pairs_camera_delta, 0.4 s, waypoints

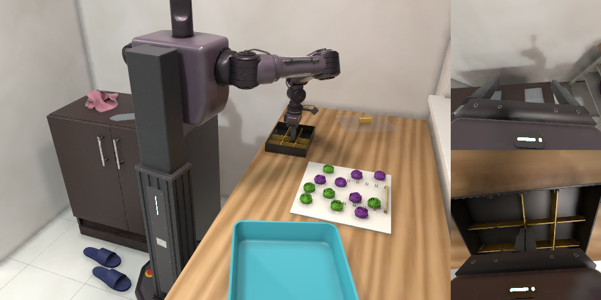R 309 -59 1715, 2 87 48, -36 46 -81, 1. L -164 -398 1932, 24 23 94, 88 35 -31, 110. Base. Camera 809, -2 -88 -48

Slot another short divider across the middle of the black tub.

R: position x=+0 y=+1 z=+0 rotation rx=-0.3 ry=+0.0 rz=-0.1 grip=+14 | L: position x=+0 y=+0 z=+0 | base forward=+0 left=+0 turn_left=+0.0
